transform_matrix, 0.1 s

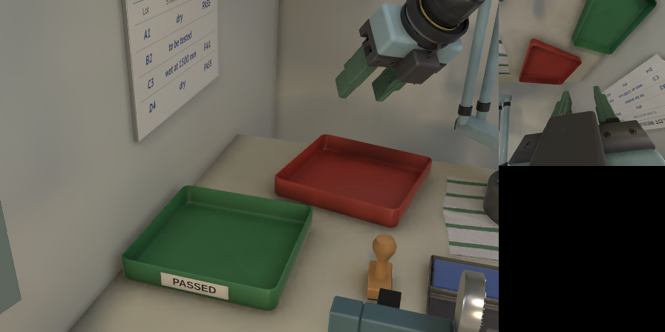R 316 -64 1140, 6 -66 -75, 97 -13 20, 44. Camera 760 482 1374, -41 -79 -45, -89 46 1
matrix: 0.226 0.972 0.065 0.316 0.738 -0.127 -0.663 -0.064 -0.636 0.198 -0.746 1.140; gripper: 0.044

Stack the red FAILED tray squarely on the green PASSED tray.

matrix: 0.540 0.836 0.102 0.310 0.678 -0.360 -0.641 -0.083 -0.499 0.415 -0.761 1.123; gripper: 0.040
